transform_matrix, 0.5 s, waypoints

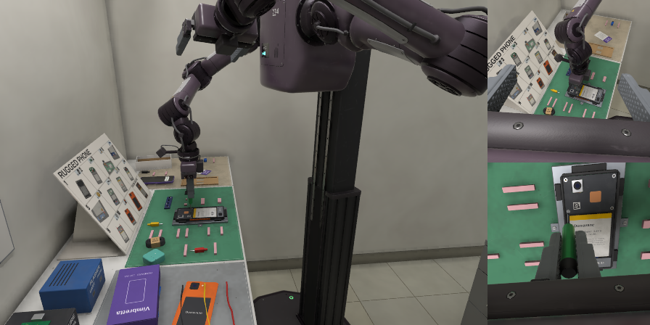R 371 -99 111, 0 0 -100, -21 -98 0, 14. L 353 174 557, 15 -88 -45, -99 -11 -13, 110. Base. Camera 504 862 562, -30 -89 -34, -95 32 0
right matrix: 0.977 -0.213 0.004 0.371 -0.213 -0.977 0.000 -0.099 0.004 -0.001 -1.000 0.111; gripper: 0.014
left matrix: -0.065 -0.986 0.153 0.353 -0.463 -0.107 -0.880 0.174 0.884 -0.128 -0.450 0.557; gripper: 0.110
base: 0.000 0.000 0.000

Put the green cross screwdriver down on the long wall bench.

right matrix: 0.977 -0.213 0.004 0.371 -0.213 -0.977 0.000 -0.099 0.004 -0.001 -1.000 0.112; gripper: 0.000
left matrix: -0.065 -0.986 0.154 0.352 -0.465 -0.106 -0.879 0.174 0.883 -0.129 -0.452 0.557
